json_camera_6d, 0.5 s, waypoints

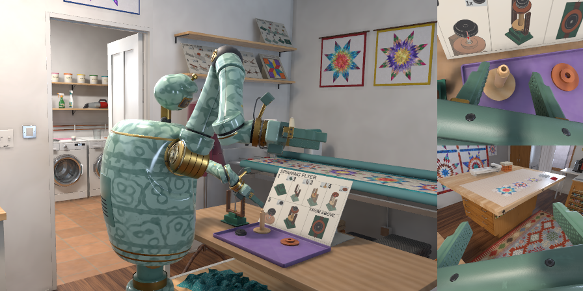R 233 -9 921, 98 16 -14, -12 -15 -98, 110. L 180 260 1791, 71 64 30, 29 11 -95, 55. Base. Camera 1411, 2 -99 -11
{"right": {"position": [0.233, -0.009, 0.921], "rotation": [0.173, -0.977, 0.126, -0.118, -0.147, -0.982], "gripper": 0.110}, "left": {"position": [0.180, 0.260, 1.791], "rotation": [0.636, -0.764, 0.107, 0.293, 0.112, -0.949], "gripper": 0.055}, "base": [0.000, 0.000, 0.000]}

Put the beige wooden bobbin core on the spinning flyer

{"right": {"position": [0.233, -0.009, 0.921], "rotation": [0.173, -0.977, 0.125, -0.118, -0.147, -0.982], "gripper": 0.110}, "left": {"position": [0.207, 0.327, 1.815], "rotation": [0.636, -0.764, 0.110, 0.293, 0.107, -0.950], "gripper": 0.055}, "base": [0.000, 0.000, 0.000]}
